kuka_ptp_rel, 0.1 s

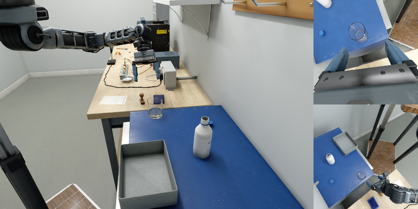R joints -26 74 83 112 -106 -78 -117, 657 -305 157, -42 -42 -80, -58 81 -13, 94. Torso joints 395. Camera 50 -873 484, 66 56 -50, 63 -77 -3

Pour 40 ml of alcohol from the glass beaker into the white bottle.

PTP_REL {A1 0.04, A2 -2.02, A3 0.23, A4 -2.14, A5 -1.11, A6 0.65, A7 0.23}
